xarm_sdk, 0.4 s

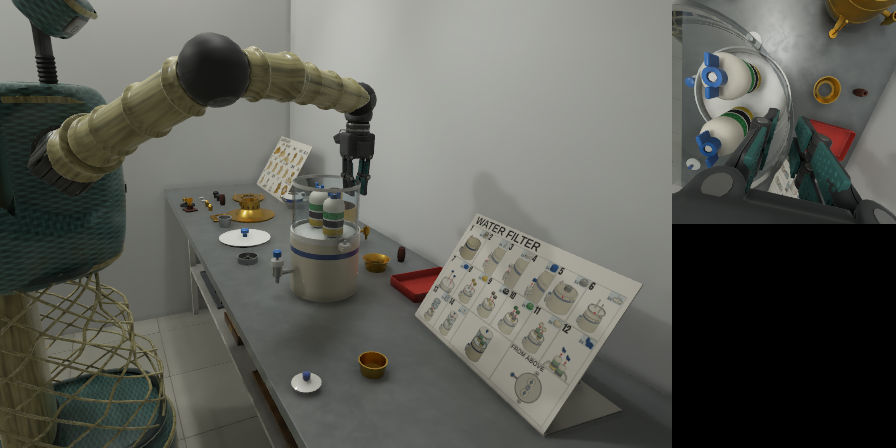R 732 -431 289, 0 0 -100, 100 -10 0, 24. Base. Camera 84 -1402 557, 50 81 -31, 86 -51 4
arm.set_servo_cartesian([731.6, -430.8, 288.8, 179.8, 0.1, 84.3])
arm.set_gripper_position(185)
base.move(0.0, 0.0, 0.0)

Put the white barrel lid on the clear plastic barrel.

arm.set_servo_cartesian([731.9, -429.9, 322.9, 180.0, 0.0, 84.8])
arm.set_gripper_position(336)
